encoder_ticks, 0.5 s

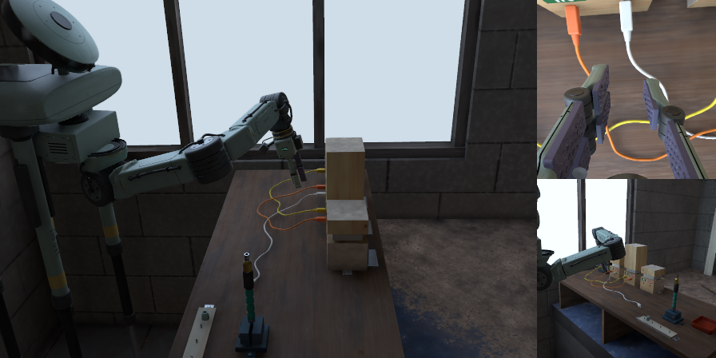R joints 17 108 -83 99 94 -90 77, 696 297 95, 26 3 -97, 11 -99 0, 30. Torso joints 565. Base. Camera 1039 -1153 768, -26 87 -41, 96 27 -5
2238,3274,1103,3178,3116,1020,2929,30,565,0,0,2048

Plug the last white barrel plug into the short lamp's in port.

2449,3267,1182,3386,3147,1005,2957,30,565,0,0,2048
